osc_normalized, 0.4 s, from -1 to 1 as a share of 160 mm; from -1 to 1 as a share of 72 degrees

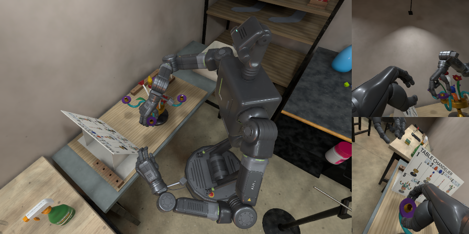R 435 -48 1049, -2 -4 -100, 85 52 -4, 49, tips 15 13 125, 24 77 126, 7 78 125, -10 42 56, -22 42 51. L 453 170 1115, 10 -92 -38, -46 29 -84, 26, tips 15 -26 124, 24 -67 125, 7 -68 125, -10 -40 66, -21 -39 60. Base. Camera 349 559 1876, -5 -59 -80, -99 14 -4

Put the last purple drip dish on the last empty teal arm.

[-0.002, 0.004, -0.019, 0.000, 0.000, 0.000, 0.29, -0.009, -0.052, 0.007, 0.004, 0.020, 0.002, 0.001, 0.027, 0.008, 0.000, 0.000, 0.000, 0.000, 0.000, 0.000, 0.000, 0.000, 0.000, 0.000, 0.000, 0.000, 0.46, 0.000, 0.000, 0.000, 0.000, 0.000, 0.000, 0.000, 0.000, 0.000, 0.000, 0.000, 0.000, 0.000, 0.000, 0.000, 0.000, 0.000, 0.000]
